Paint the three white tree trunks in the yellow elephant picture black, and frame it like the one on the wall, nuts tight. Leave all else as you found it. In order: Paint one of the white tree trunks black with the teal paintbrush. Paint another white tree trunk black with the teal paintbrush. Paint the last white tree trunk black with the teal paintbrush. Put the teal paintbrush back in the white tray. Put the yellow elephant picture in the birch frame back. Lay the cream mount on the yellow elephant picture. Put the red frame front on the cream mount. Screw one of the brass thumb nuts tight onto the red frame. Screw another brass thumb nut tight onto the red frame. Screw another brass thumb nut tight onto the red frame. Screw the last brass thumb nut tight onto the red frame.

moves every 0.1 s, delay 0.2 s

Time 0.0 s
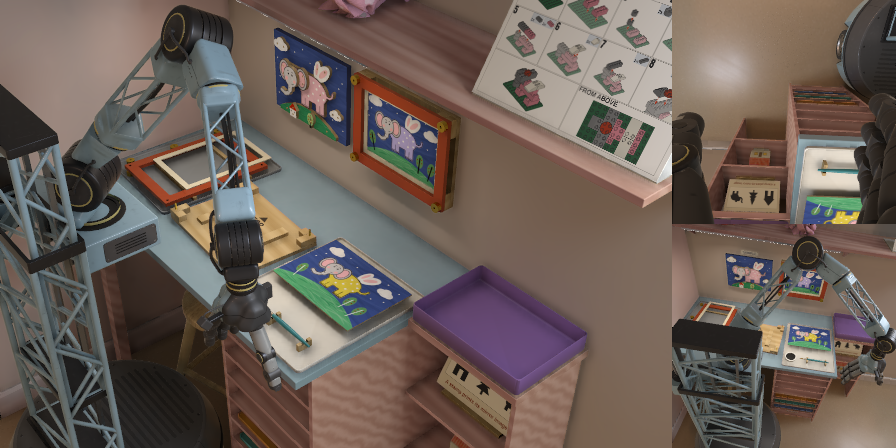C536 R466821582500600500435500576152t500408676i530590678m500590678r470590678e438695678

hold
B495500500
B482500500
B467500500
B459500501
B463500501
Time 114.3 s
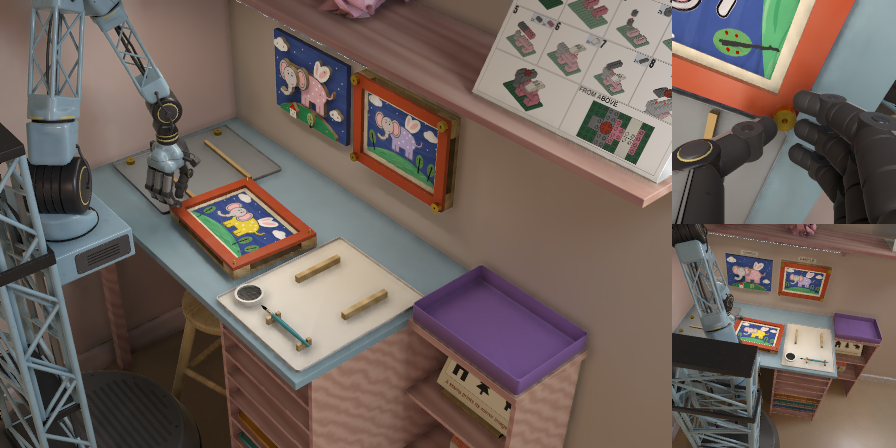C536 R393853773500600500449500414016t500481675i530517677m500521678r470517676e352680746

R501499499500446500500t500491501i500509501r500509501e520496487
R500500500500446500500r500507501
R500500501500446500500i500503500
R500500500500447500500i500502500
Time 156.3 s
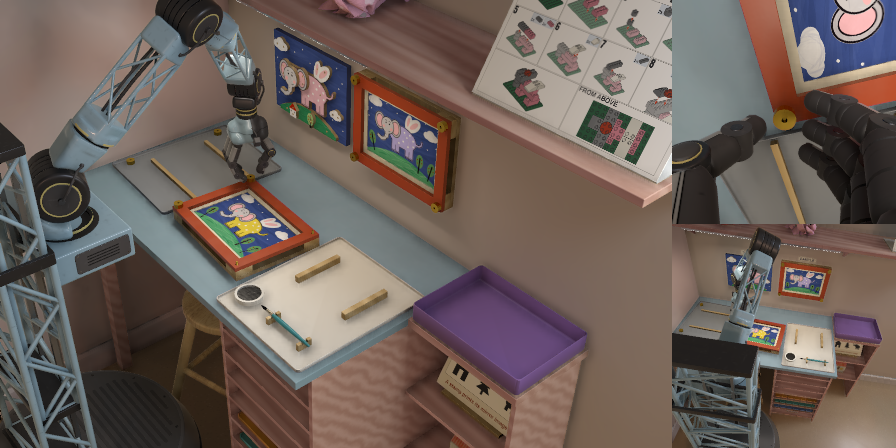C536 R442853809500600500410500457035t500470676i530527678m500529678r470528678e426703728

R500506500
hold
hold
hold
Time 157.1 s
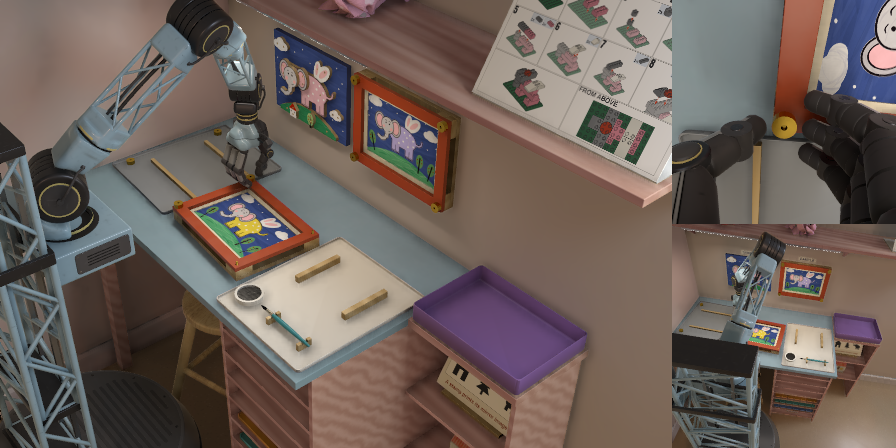C536 R442857809500600500424500435034t500471676i530527678m500528678r470527678e431707727

R500500500500526500500t500505500i500495500m500496500r500495500
R500500500500541500500t500501500i500499500m500499500r500499500
R500500500500549499500t500503498i500500499m500498499r500500499
R500500500500551499500t500507497i500499499m500496499r500498499
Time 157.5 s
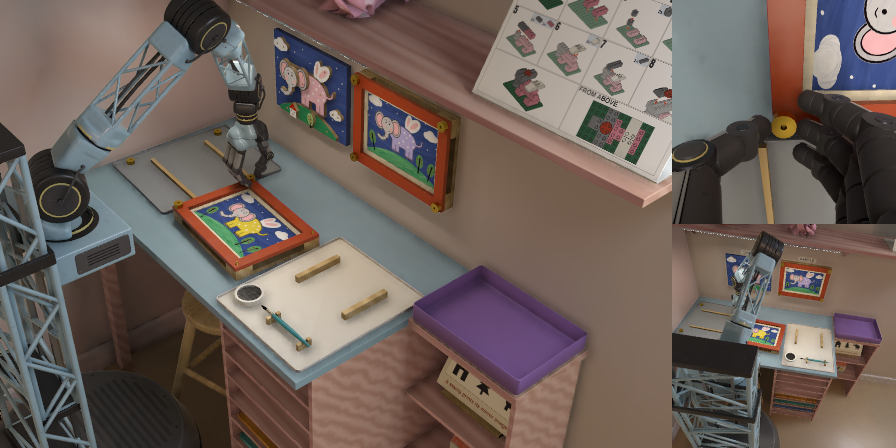C536 R442857809500600500413500451023t500476676i530520678m500522678r470521678e429706729

R500500500500551500500t500509497i500497499m500495499r500497499
R499500499500551500500
R499500500500552500500r500498499
R499500500500552500500t500508498i500498500m500493498r500498500
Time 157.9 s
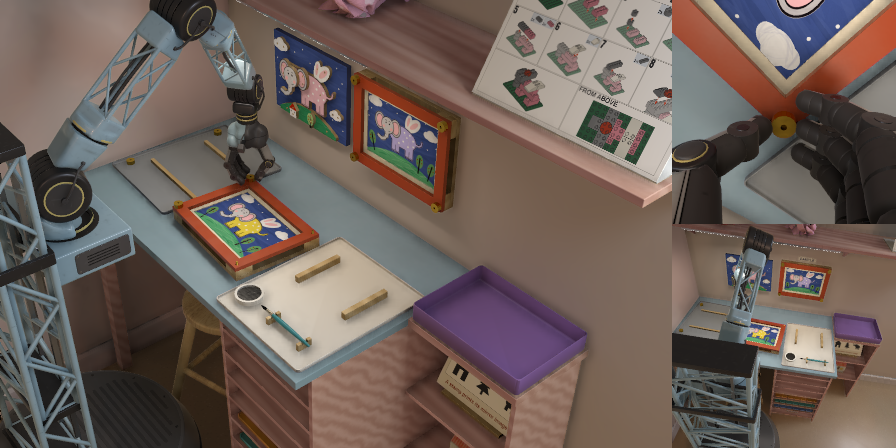C536 R442857809500600500403500524022t500476675i530519677m500522678r470519677e420701736

R500500500500551500500r500498500
R499500500500551500500m500492498
R500500501500552500500i500498500
R500500501500553500500m500491498r500499500
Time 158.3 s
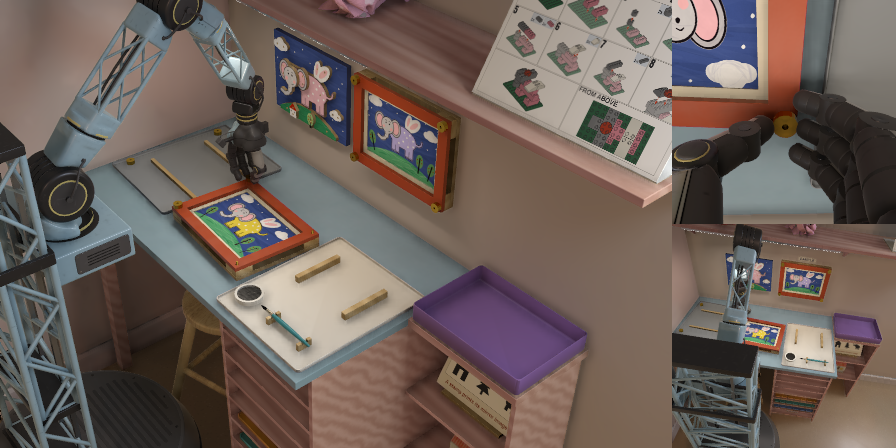C536 R442857808500600500448500585021t500478675i530517677m500522678r470516677e411698742

R500500501500554500500t500508498
R500500500500554500500r500499500
R500500500500554500500t500509497
R501500500500554500500i500499500m500491497r500499500e477501520
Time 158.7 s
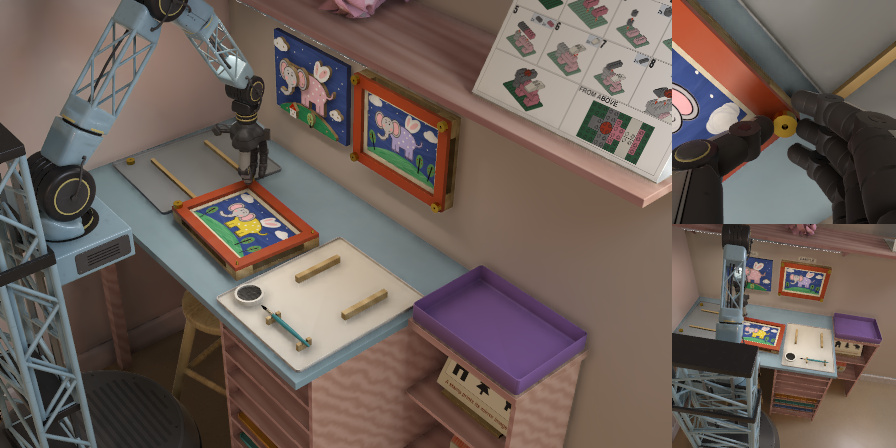C536 R442857808500600500525500597021t500478676i530515677m500522679r470515677e403697749

R501500501500554500500
R500500501499554500500
R500500500499554500500t500508498
R500500500500553499500
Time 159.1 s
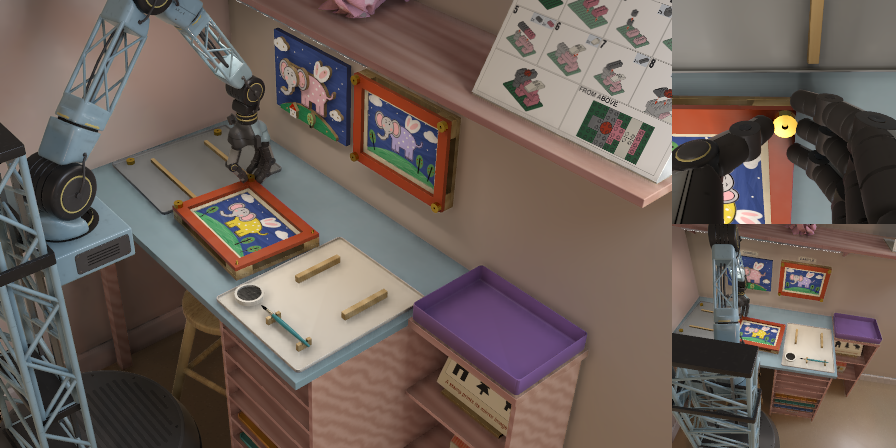C536 R442857808500600500588500548021t500478676i530514677m500522679r470514677e393697757

R501500499500552499500t500507498i500501500
R500501497499551500500m500492498r500501500
R499501498500551500500t500504498i500502500m500493498r500502500
R499500499500552500500t500501500i500504501m500495499r500504501
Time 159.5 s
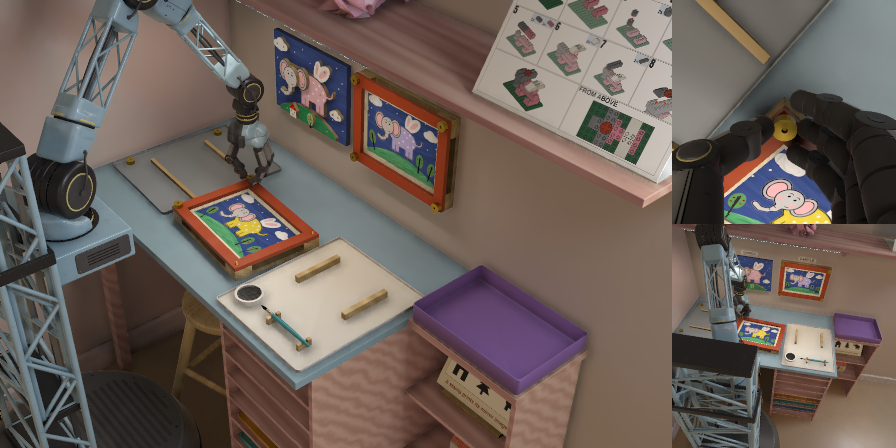C536 R443857808500600500596500471021t500478676i530514677m500523679r470514677e384699764

R498500498499552501500i500503501
R499500499499550500500t500498501r500502501
R499501500500549500500
R498501501500549500500r500498500
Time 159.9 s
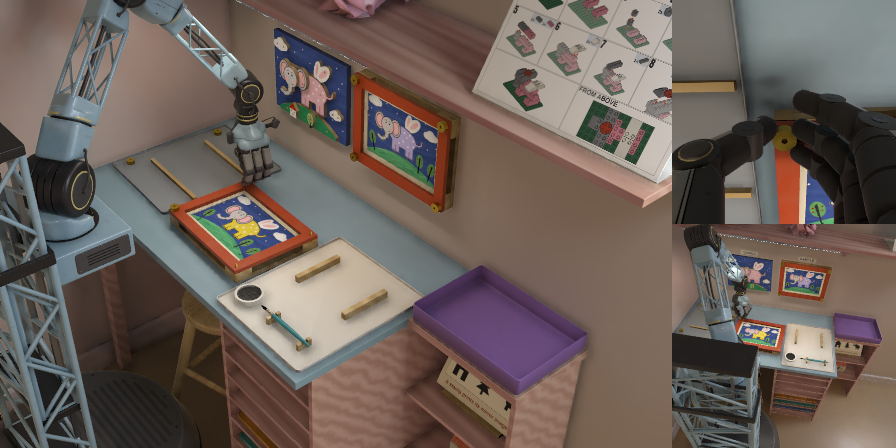C536 R443857808500600500548500412014t500481675i530517678m500518678r470519678e376702771

R499501501500550500500r500496499
R500501501499549500500
R500501501500548500500r500495499
R500502500500538500500m500497499r500495499
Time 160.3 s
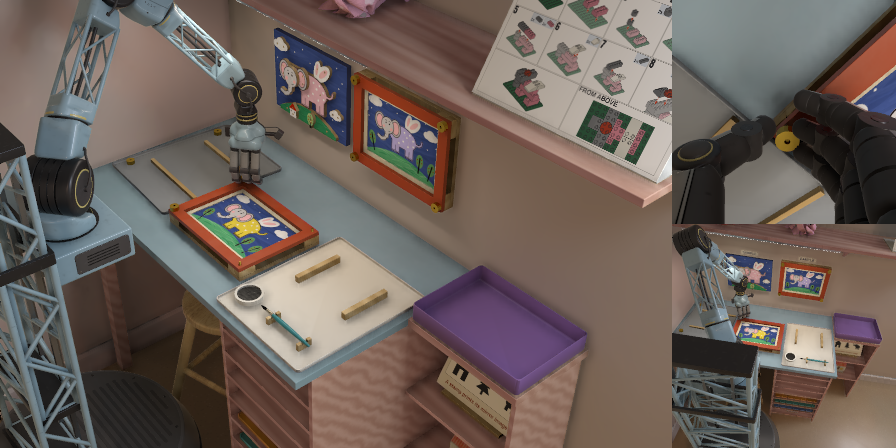C536 R443857807500600500475500403016t500480676i530518678m500519678r470522679e367706777

R499501500500519500500e490508509
Rr500499500
hold
hold
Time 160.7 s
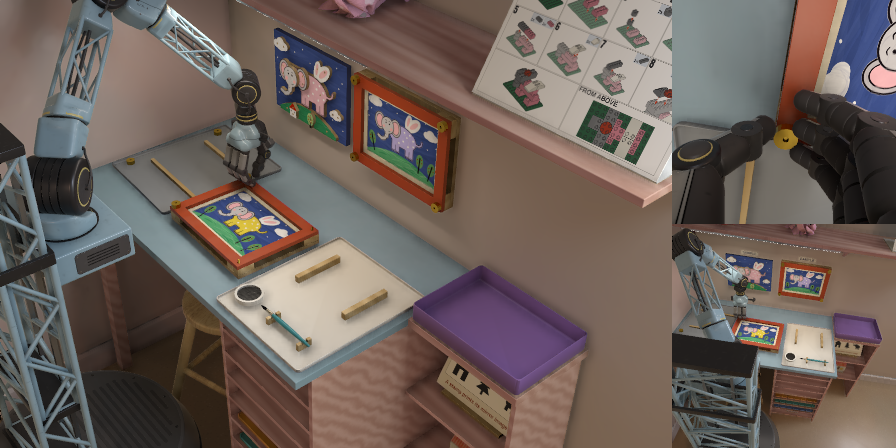C536 R443857807500600500429500429016t500480676i530518678m500519678r470518678e361711783

R500496500t500496500i500504500m500500499r500503499
R500492500t500493500i500507500m500504499r500507499
R498490501500500500500t500491500i500510500m500508499r500511500
R496491502500497500500t500493500m500508500r500508500
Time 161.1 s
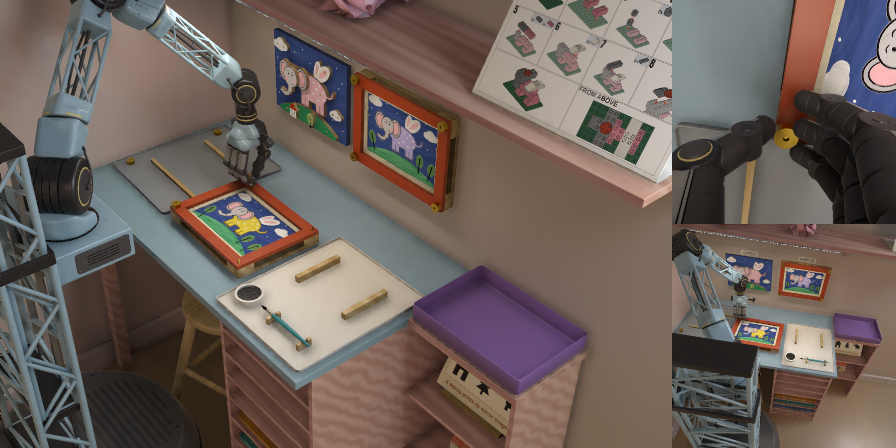C536 R443857808500600500429500429017t500479676i530518678m500520678r470518678e360711783

R494494504499479500500
R493498505499460500500m500502501r500501500
R495500504500452500500
R497500501500451500500
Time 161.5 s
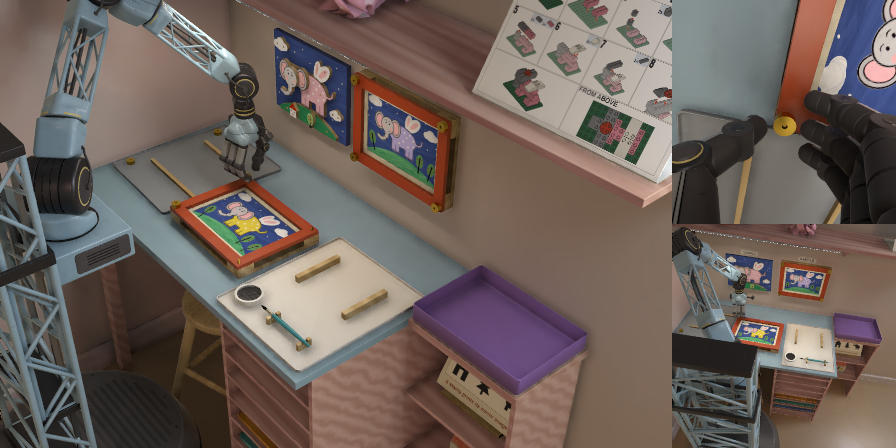C536 R441853809500600499439500421033t500471676i530528678m500527677r470528678e359708781

R499499500500451501500
R500499499500451501500
R501500499501451500500
R500500500501450500500
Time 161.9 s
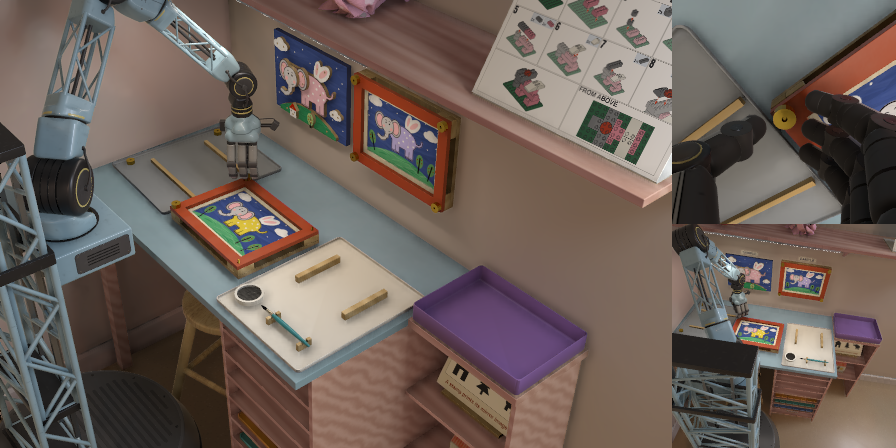C536 R439853810500600499507499400035t500470676i530528678m500528678r470528678e367702774

R500499500500449500500
R500500500500448500500
R500500500500449501500
R500499500500449501500
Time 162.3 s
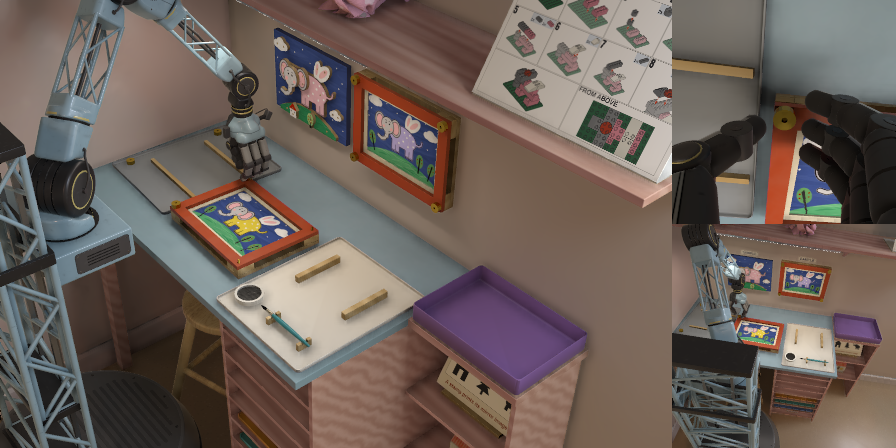C536 R440853810501600500574499433035t500470676i530528678m500528678r470528678e375698767

R500500500500449500500
R500500500500449500500
R500500500500449501500
R500499500500449501500
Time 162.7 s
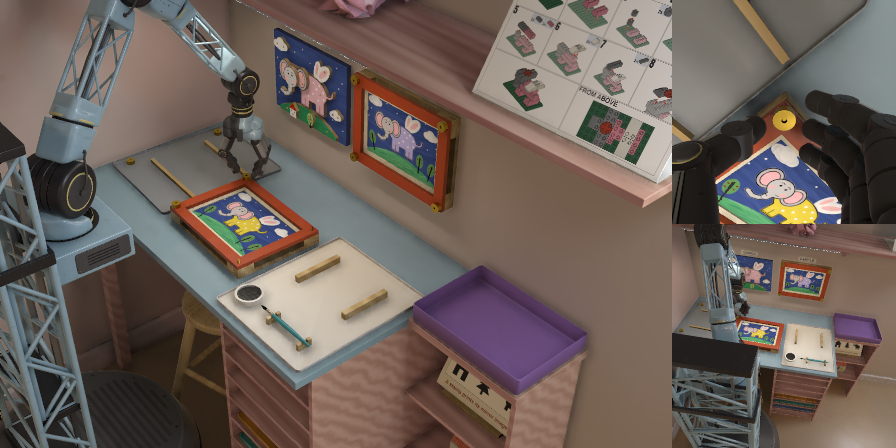C536 R439853810501600500600499504035t500470676i530528678m500528678r470528678e384696760

R500500500500448500500
R500500500500448500500
R500500500500449501500
R500500499500449501500
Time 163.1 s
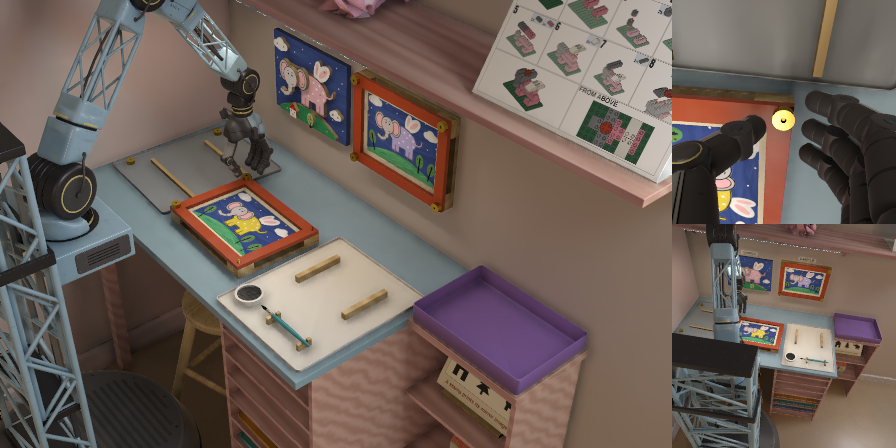C536 R439853810501600499568500573035t500470676i530528678m500528678r470528678e392695754

R500500499500449501500
R500500500500449500500
R500500500501449500500
R500500500500449501500
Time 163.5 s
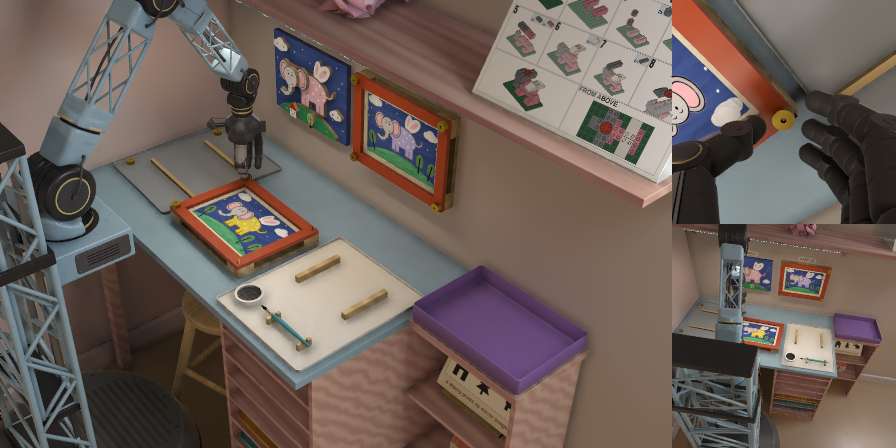C536 R439853810500600499497501600035t500470676i530528678m500528678r470528678e401695747

R501505500500458501500
R500513500500472500500
R499514499500485500500
hold
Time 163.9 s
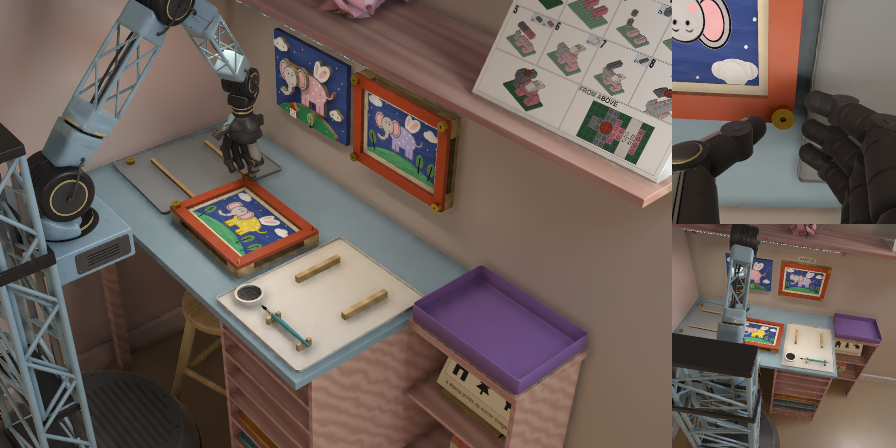C536 R439854811500600500432500573035t500470676i530528678m500528678r470528678e410697742

hold
R500500500
R500501501500500500500
R500500500
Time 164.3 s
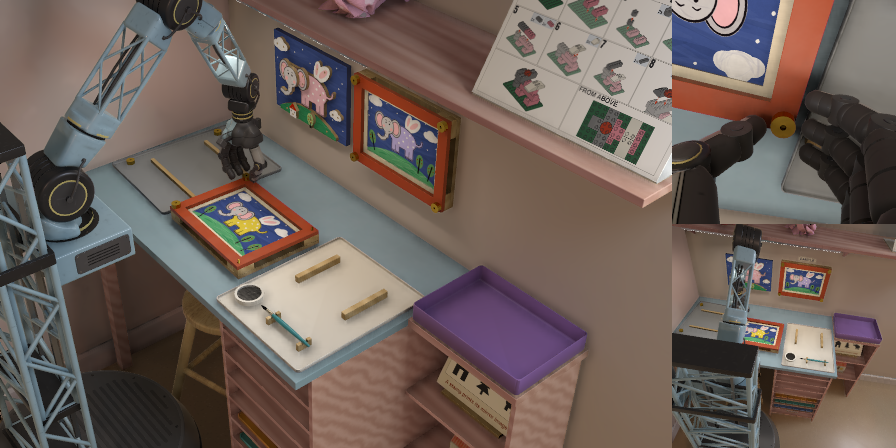C536 R439857810500600500423500563035t500470676i530528678m500528678r470528678e412699742

Rt500502500i500498500m500497500r500499500
Rt500505500i500495500m500494500r500496500
R501501500
Rt500504500i500495500m500494499r500496500
Rt500504500i500495500m500494499r500496500
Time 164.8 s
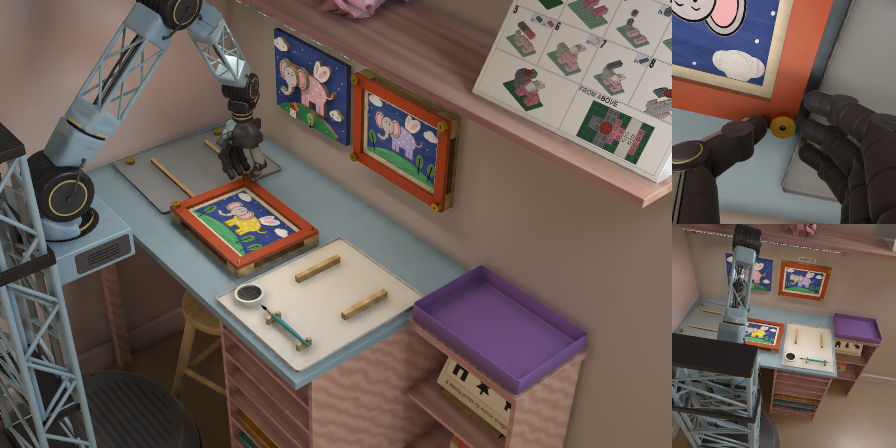C536 R439857810500600500423500563030t500472676i530527678m500525678r470527678e412699742

Rt500504500i500495500m500499500r500496500
Rt500504500i500495500r500496500
Rt500499500i500495500r500496500
R500501500501501500500i500495500r500496500
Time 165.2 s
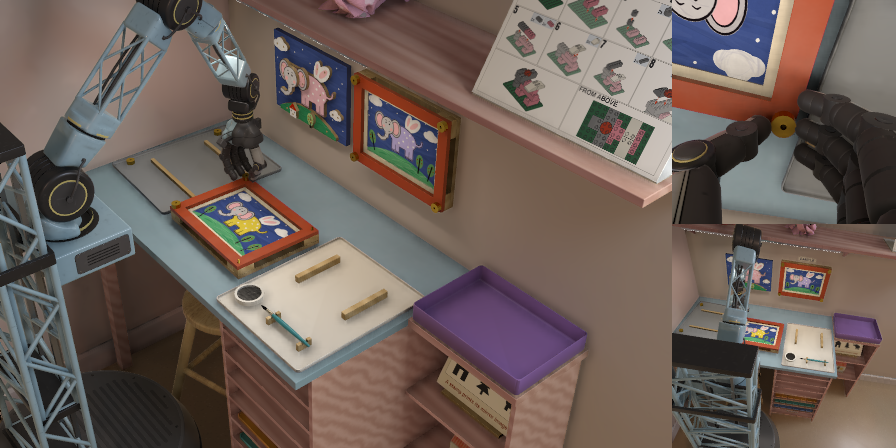C536 R439857810500600500423501563023t500475676i530520678m500522678r470522678e412699742

R500501500501503500500i500495500r500496500
R500501500500504500500i500495500r500496500
R500501500500506501500i500495500r500496500
R500501500500508501500i500495500r500496500
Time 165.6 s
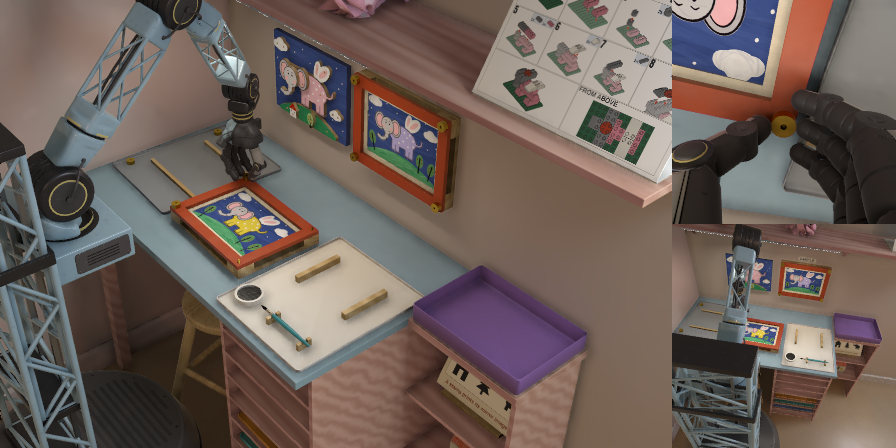C536 R439857810501600500424500565024t500475676i530515678m500522678r470517678e412699742

R500501499500512500500i500495500r500496500
R499501500500517500500r500496500
R499501500500526500500r500496500
R499501499500535500500r500496500
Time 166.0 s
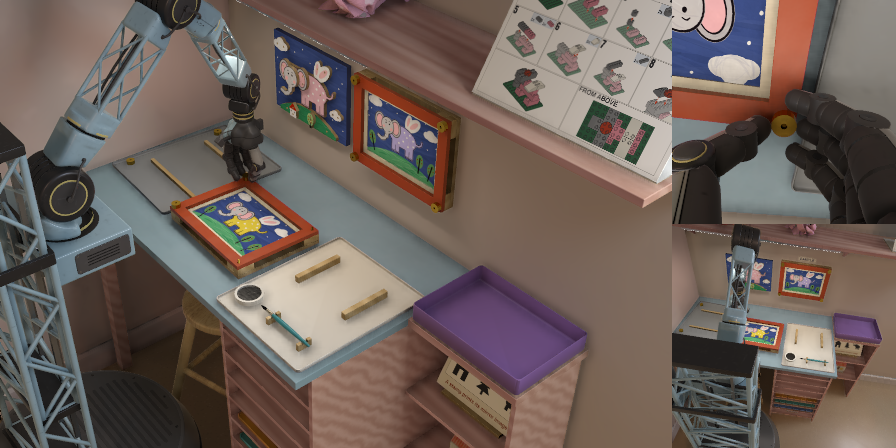C536 R439857810500600500432500574024t500475676i530509678m500522678r470513678e411699743

R499501499500538500500t500501500m500499500r500501500
R499501500500539500500t500512497i500494498m500493498r500496498e483499514
R500501500500539500500t500522491i500489494m500487495r500491495
R499501501500539500500t500527488i500486493m500483494r500487494
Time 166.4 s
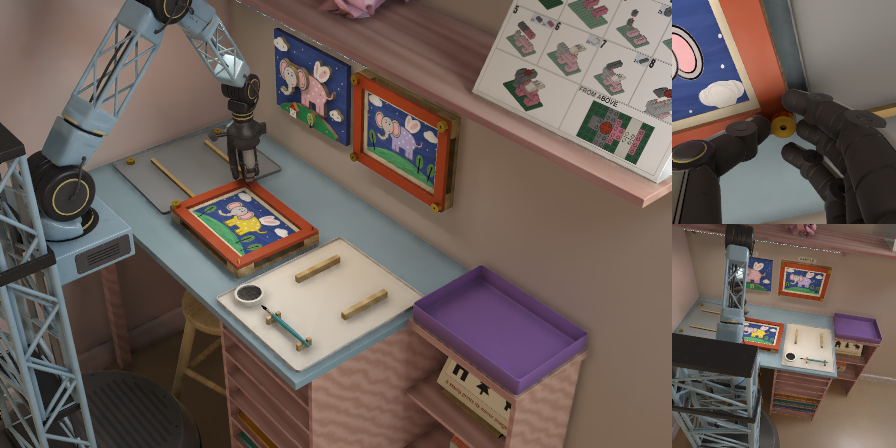C536 R439857810500600500473500596024t500475675i530507678m500522678r470509678e405697747

R500500501501539500500
R500500502500539500500m500480493r500494498
R500500502500539500500i500497500m500477492
R501501502500538500500t500519492m500475491r500498500
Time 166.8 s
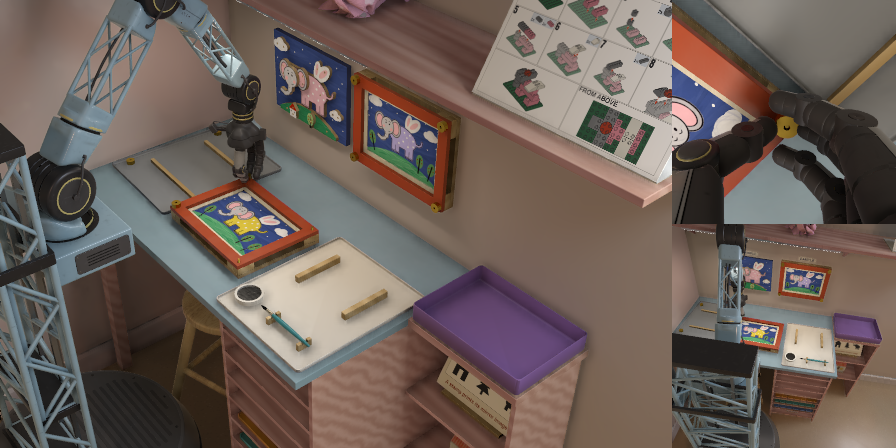C536 R439857810500600500530500595018t500482674i530494672m500524679r470498672e399697752

R501502501500538499500t500514494r500499500
R501503500500539499500t500514494m500480493
R501504499500539499500t500516493i500498500m500479493r500498500
R501504499500539500500
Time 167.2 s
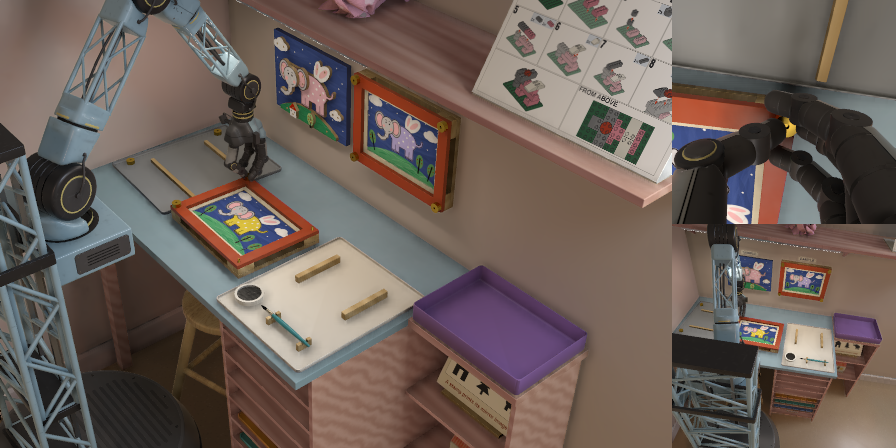C536 R439857810500600500577500564009t500490670i530491672m500522679r470495672e392697757

R501504499500539500500
R502504499500539499500i500499499
R502504499500540499500
R502504500500540499500
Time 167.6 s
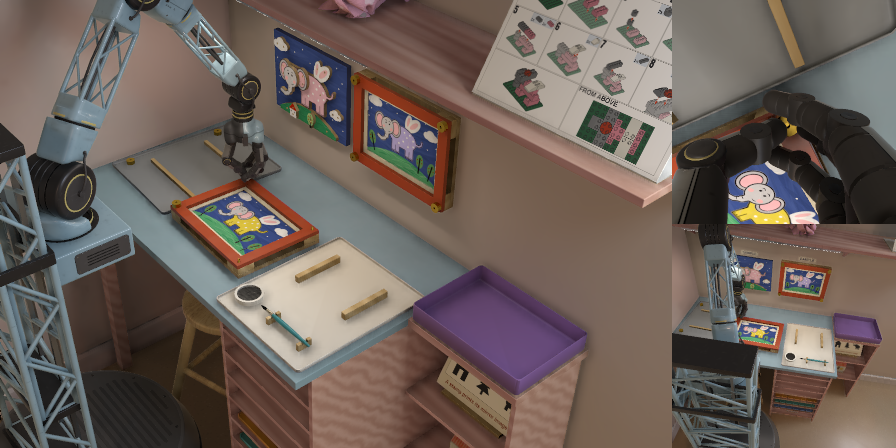C536 R439857810499600500599501512009t500491671i530489672m500523679r470493672e386698761

R502505501500540499500e481508518
R502505501499540499500e481509518
R502505501499540499500e483509517
R503505501500536499500
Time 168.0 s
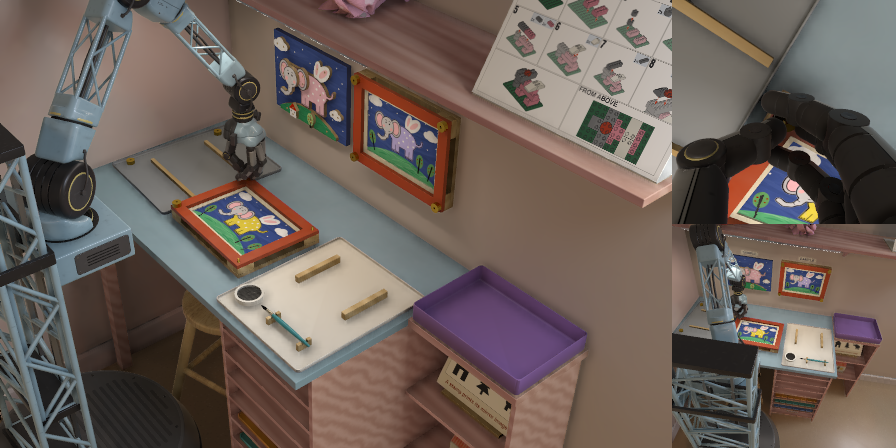C536 R439856810499600500589501455007t500490671i530489671m500521679r470493672e379699766

R503505501500522499500
Rm500484494
hold
hold
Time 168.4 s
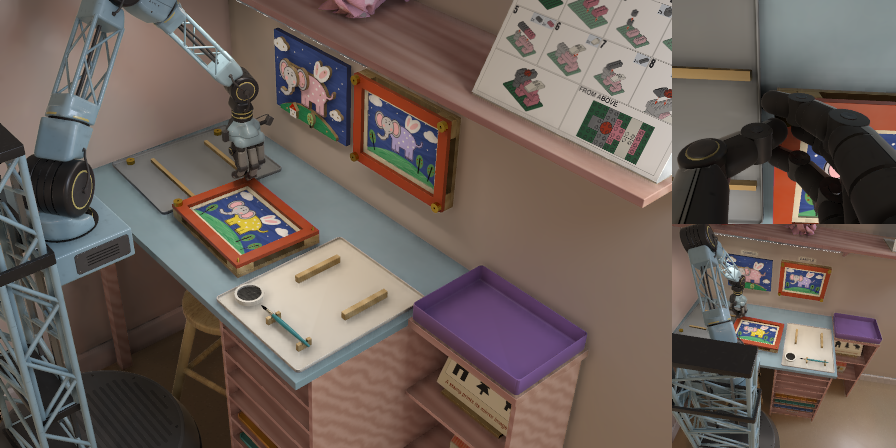C536 R439856810499600500560500420003t500491671i530489671m500517678r470493672e373701771

R503503499t500514493i500501501m500485495r500501500
R503501499t500505497i500511504m500492497r500510503
R503500500t500489503i500524506m500503500r500525506
R503499500t500480504i500529505m500511500r500531505
R502497500t500478505i500526505m500512501r500525504
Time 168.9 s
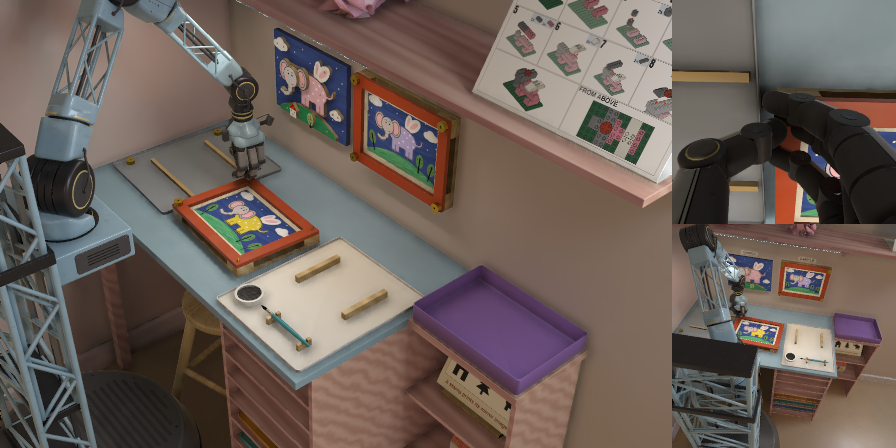C536 R439856810500600500559500419003t500491671i530491672m500517677r470496672e373701771

R500496500i500520502r500514501
R500493501t500493501m500503500
R502492502500497500500t500498500r500502500
R503495503500482500500
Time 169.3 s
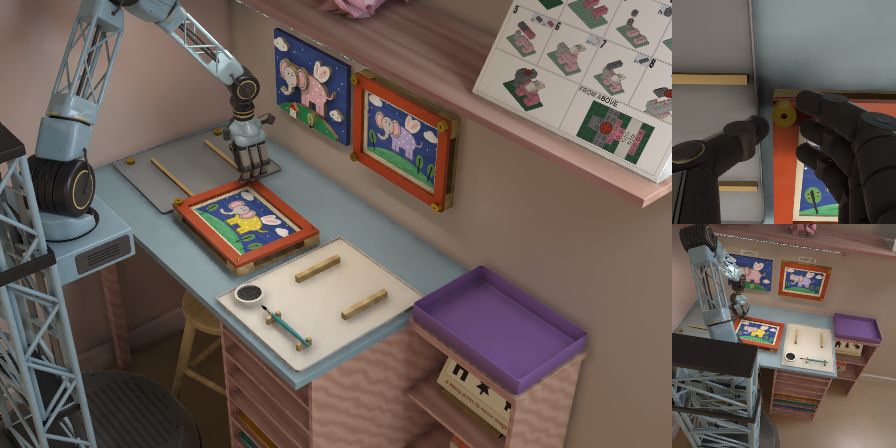C536 R440855810500600500558500419033t500471676i530522678m500527678r470526678e373701771

R504498503500465500500t500501500
R503500502500457500500
R501500501500457500500
R500500501500458500500
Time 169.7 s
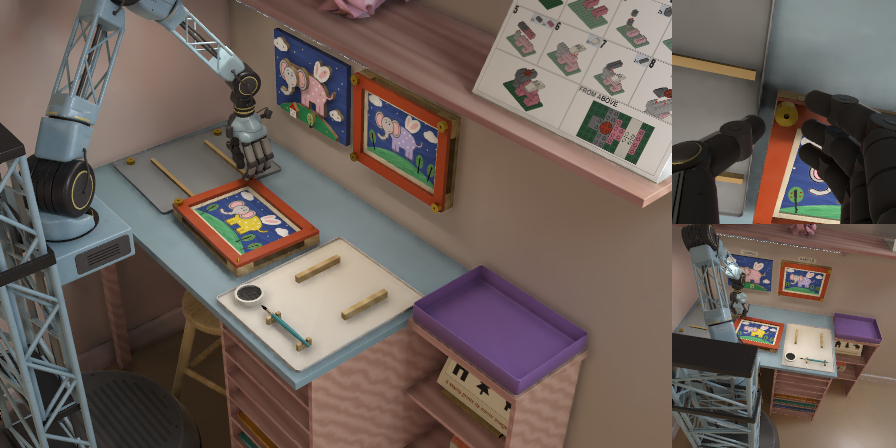C536 R441853811500600500578500437035t500469676i530528678m500528678r470528678e376699768

R500501500500460500500
R500508500500468500500
R500514500501479501500
R500512500500490501500
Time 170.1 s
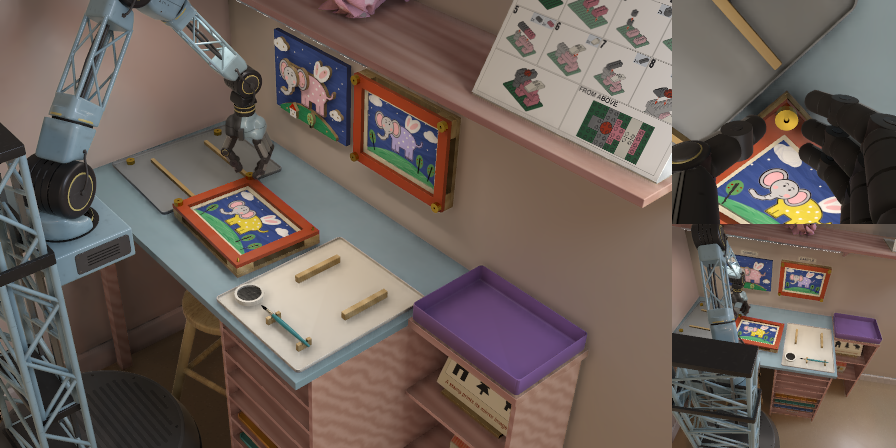C536 R441853811501600499600499496035t500470676i530528678m500528678r470528678e383697763

R500504499500497500500
hold
R500500500
hold
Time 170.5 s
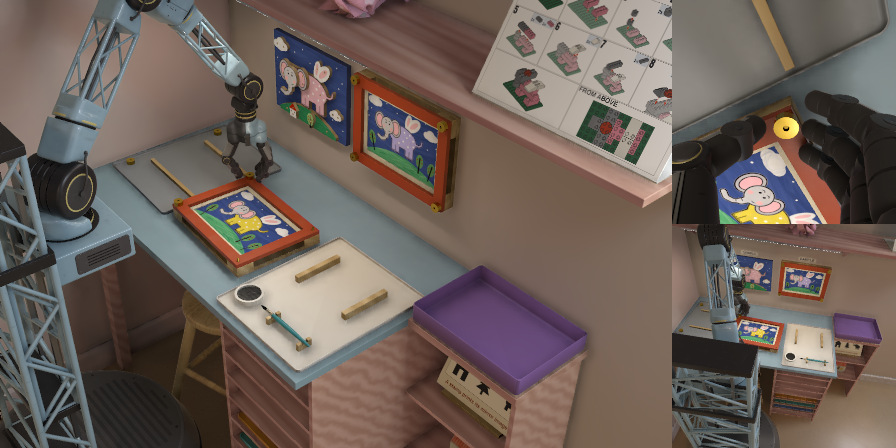C536 R441857811500600499599500516035t500470676i530528678m500528678r470528678e387699763

hold
R502501500t500504500i500497500m500497500r500497500
R503501500t500505500i500496500m500496500r500495500
Rt500505500i500496500m500496500
R501501499t500505500i500496500m500496500r500495500
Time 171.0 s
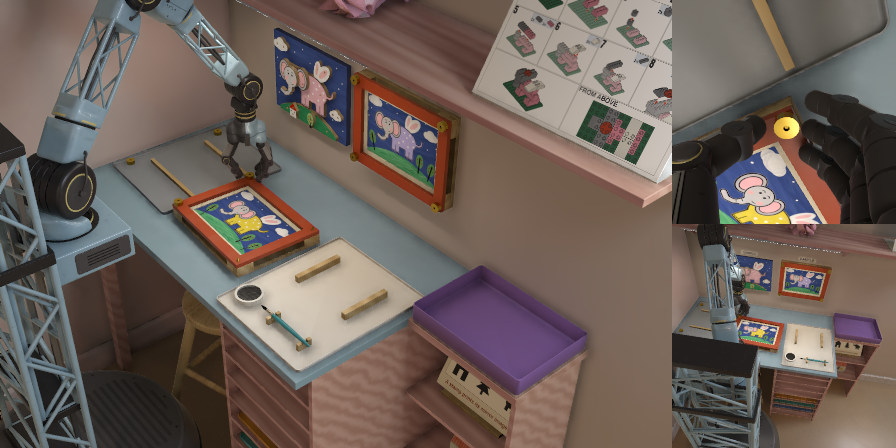C536 R441857811500600500599500516034t500470676i530528678m500527678r470527678e387699763

Rt500505500i500496500m500496500r500495500
Rt500505500i500496500m500496500r500495500
Rt500505500i500496500m500496500r500495500
R500501500500501500500t500500499i500496500m500501500r500495500
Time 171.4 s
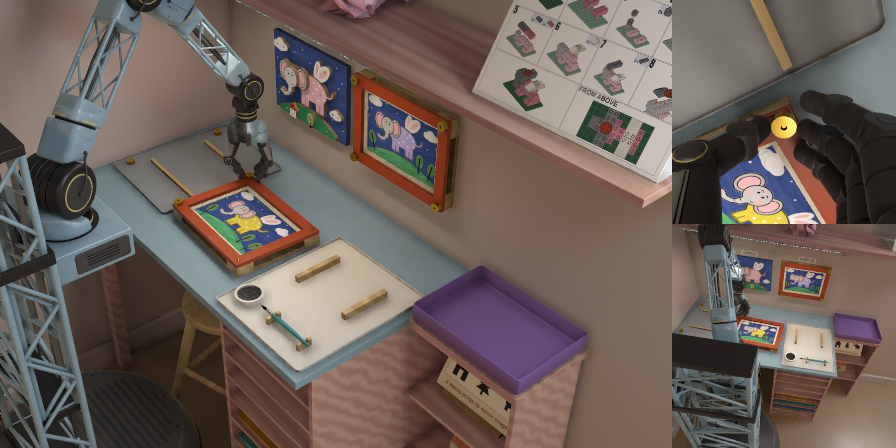C536 R442857811500600500599500516024t500475676i530522678m500522678r470521678e387699763

R500502500500503500500i500496500r500495500
R500502500500504499500i500496500r500495500
R500501500500506499500i500496500r500495500
R500501500500508500500t500499500i500496500r500495500
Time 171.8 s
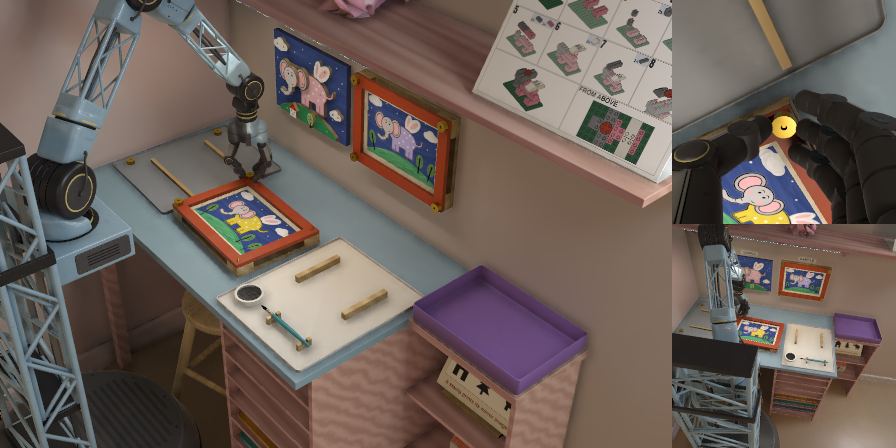C536 R442857811500600500599500514023t500476676i530518678m500523678r470515678e387699763

R500501500500511500500i500496500r500495500
R500501500500516500500i500495500r500495500
R500501500500525500500i500495500r500497500
R500501500500534500500i500495500
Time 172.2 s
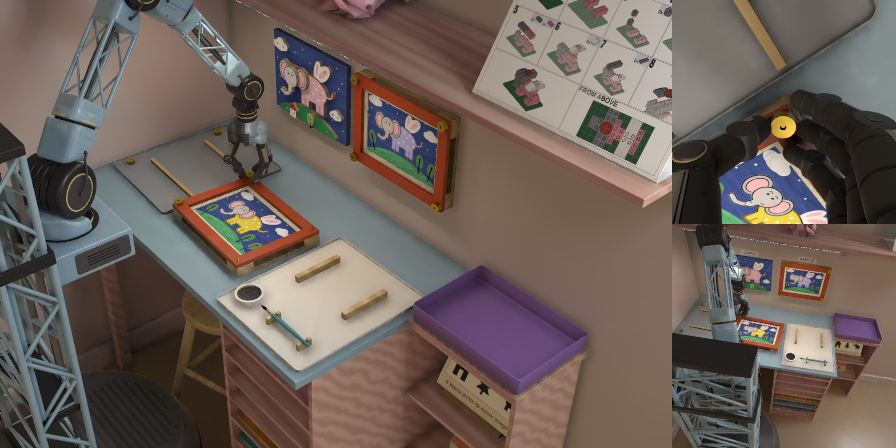C536 R442857811500600499600500502025t500475675i530513678m500523678r470510678e386700764

R499501499500538500500t500504499i500499499m500497499r500498499
R498501498500537500500t500516495i500494497m500490497r500492497
R499501497500524500500t500525489i500490494m500484495r500487494
Rt500526488i500489495m500483495r500487494
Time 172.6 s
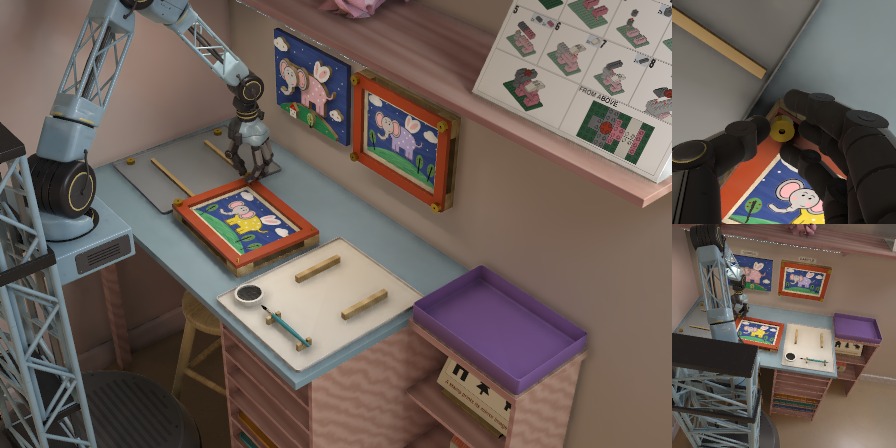C536 R442857812500600500591500458027t500475676i530508678m500525678r470507678e381701768

Rt500525489i500492497m500483495r500486494
Rm500484495
Ri500497499m500482494
Ri500497500m500480493r500495498
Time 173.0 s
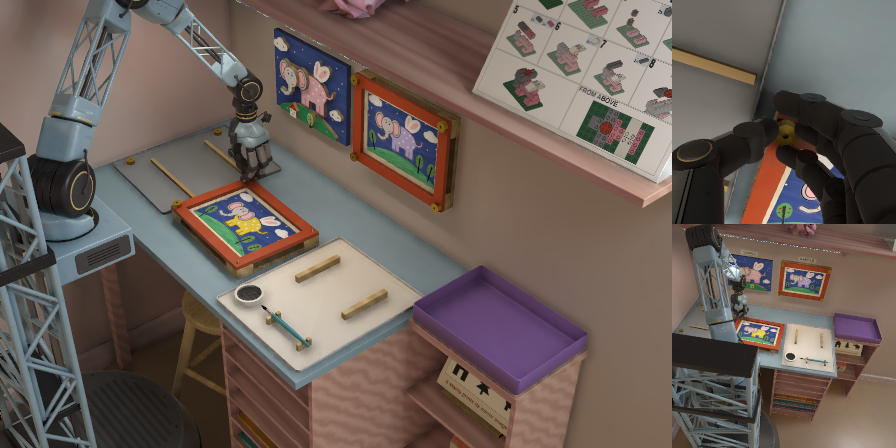C536 R442857811500600500580500440014t500484673i530497672m500521677r470501676e378702770

Rt500514493m500482494
R500501498t500507497i500504502m500487496r500505502
R500499498t500493502i500519504m500497498r500520505
R500497498t500480505i500529505m500505499r500532506
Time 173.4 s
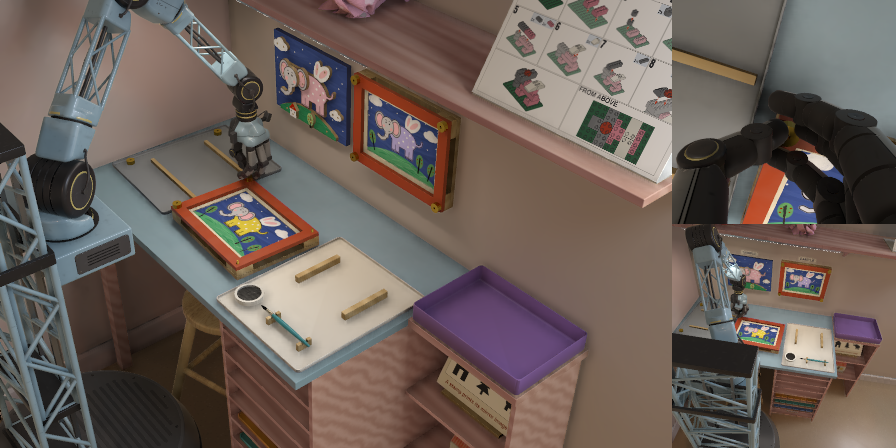C536 R442857812500600500580500440006t500492670i530494672m500521678r470491671e378701769

R500495499t500478506i500522504m500507500
R498490503500495500500t500480505i500518502m500508501r500526503
R496484508500488500500t500491502i500510501m500504501r500512501
R493487517500476500500
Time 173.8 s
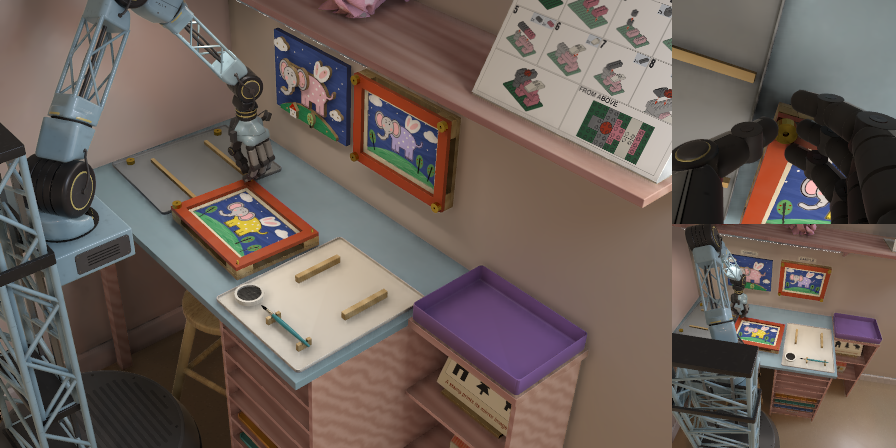C536 R442856811500600500580500440023t500478674i530518677m500524677r470517677e378701769

R490495526499465500500r500501500
R489500531499459500500e503505504
R487500531500458500500r500499500e505505504
R487500530501458500500e508505502
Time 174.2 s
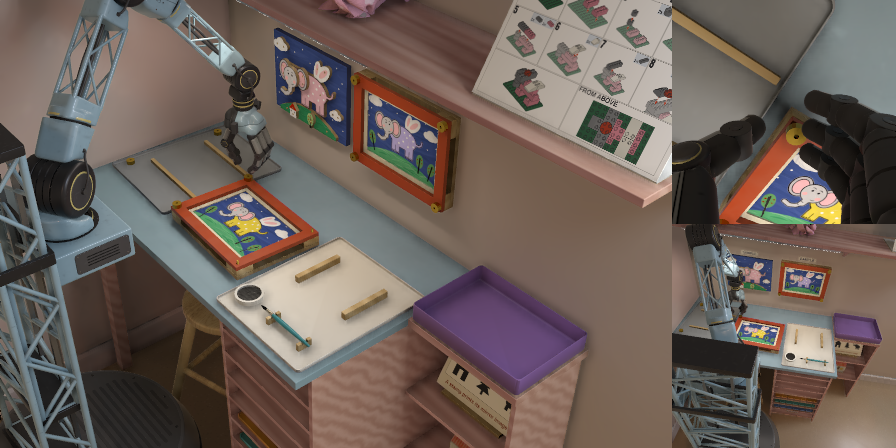C536 R439851818500600499595499470036t500469676i530528678m500528678r470529678e377699767

R488500531500458500500
R488500531500458500500
R488500531500458501500
R488500530501458501500
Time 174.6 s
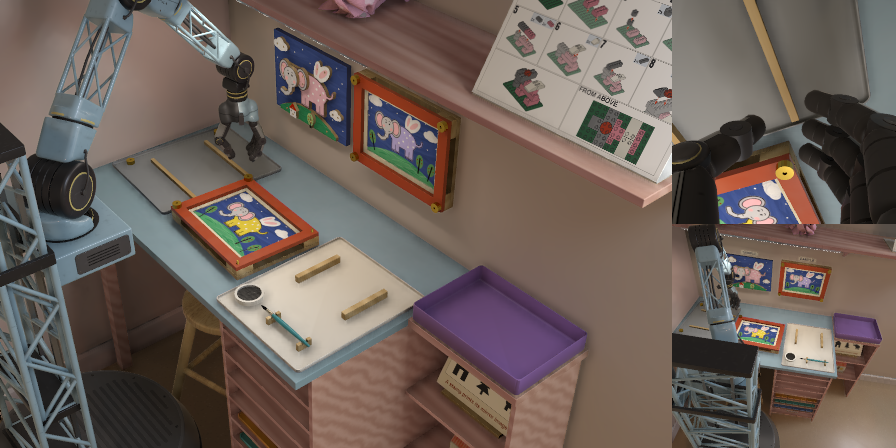C536 R433851832501600499594499533036t500469676i530528678m500528678r470528678e380702769

R488500530501458500500
R487499530501458500500
R488500530500458500500
R488501531500458500500
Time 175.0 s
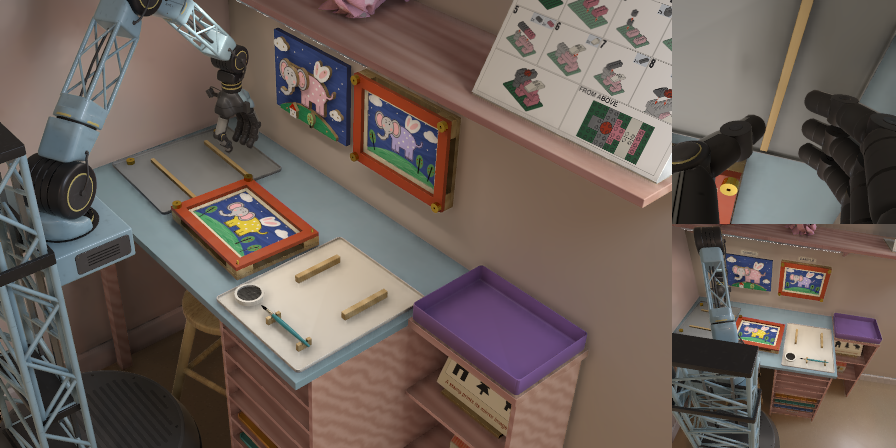C536 R428851845501600500556500583036t500469676i530528678m500528678r470528678e385705770

R488500531500458500500
R487500530501458500500
R488500530501458501500
R488500530501458501500
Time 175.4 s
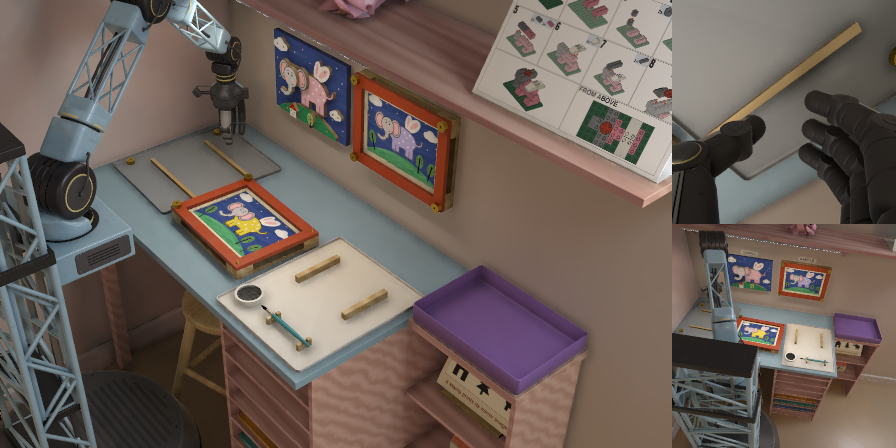C536 R422851858501600500495501600036t500469676i530528678m500528678r470528678e389711774

R488500531501458500500
R488500530500458500500
R487500531500458500500
R488502531501458500500
